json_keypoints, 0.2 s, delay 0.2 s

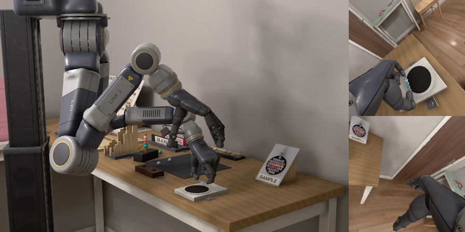R 348 -350 252, 0 0 -100, 100 0 0, 96, tips 15 -12 123, 21 106 124, 4 106 125, -13 107 122, -28 104 102. L 425 2 30, 0 1 -100, -49 87 0, 26, tips 16 -19 107, 17 -75 107, 6 -45 63, -10 -43 56, -22 -41 51. Base. Camera 182 -1493 528, 10 98 -18, 99 -11 -2
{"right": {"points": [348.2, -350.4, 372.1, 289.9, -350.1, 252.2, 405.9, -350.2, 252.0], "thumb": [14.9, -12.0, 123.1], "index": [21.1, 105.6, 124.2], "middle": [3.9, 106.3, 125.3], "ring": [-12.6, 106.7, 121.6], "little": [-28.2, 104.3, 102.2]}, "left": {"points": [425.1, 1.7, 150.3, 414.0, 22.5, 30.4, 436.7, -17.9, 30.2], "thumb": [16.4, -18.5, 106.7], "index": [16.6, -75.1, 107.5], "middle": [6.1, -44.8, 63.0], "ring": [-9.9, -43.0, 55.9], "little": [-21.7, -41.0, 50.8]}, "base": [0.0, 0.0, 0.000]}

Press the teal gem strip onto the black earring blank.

{"right": {"points": [348.3, -350.4, 372.1, 290.0, -350.1, 252.3, 406.0, -350.1, 252.0]}, "left": {"points": [421.3, -3.3, 139.8, 414.0, 10.6, 19.8, 428.5, -16.7, 19.7], "thumb": [16.5, -23.5, 105.5], "index": [17.2, -70.3, 105.8], "middle": [6.1, -44.8, 62.9], "ring": [-10.0, -43.2, 55.8], "little": [-21.0, -40.2, 51.5]}, "base": [-0.1, 0.2, 0.000]}
